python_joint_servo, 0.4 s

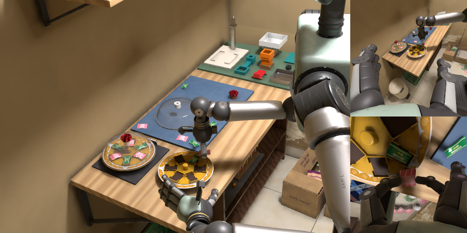R joints 2 6 -16 101 14 -103 81, 460 -190 67, -1 -6 -100, 19 -98 5, 27, tips 0 -24 129, 23 91 138, 0 21 131, -23 91 138. L joints -36 59 34 113 -58 44 105, 403 310 351, 34 -91 -22, -91 -26 -32, 126, tips 0 76 145, 23 -74 147, 0 -74 147, -23 -74 147. Torso joints 887. Camera 170 1180 1230, 23 -79 -57, -97 -22 -8
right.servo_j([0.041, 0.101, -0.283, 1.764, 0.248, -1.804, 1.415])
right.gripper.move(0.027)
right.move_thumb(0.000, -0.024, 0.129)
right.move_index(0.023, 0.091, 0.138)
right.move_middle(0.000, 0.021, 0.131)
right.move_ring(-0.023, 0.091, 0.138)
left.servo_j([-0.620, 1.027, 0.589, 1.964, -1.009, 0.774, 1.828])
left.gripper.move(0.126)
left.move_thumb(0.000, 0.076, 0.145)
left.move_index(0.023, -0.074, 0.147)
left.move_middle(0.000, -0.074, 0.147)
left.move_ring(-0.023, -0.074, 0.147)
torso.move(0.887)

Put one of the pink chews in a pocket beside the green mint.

right.servo_j([0.111, 0.070, -0.450, 1.668, 0.308, -1.777, 1.606])
right.gripper.move(0.013)
right.move_thumb(0.000, -0.023, 0.128)
right.move_middle(0.000, 0.018, 0.129)
left.servo_j([-0.621, 1.025, 0.591, 1.967, -1.009, 0.772, 1.829])
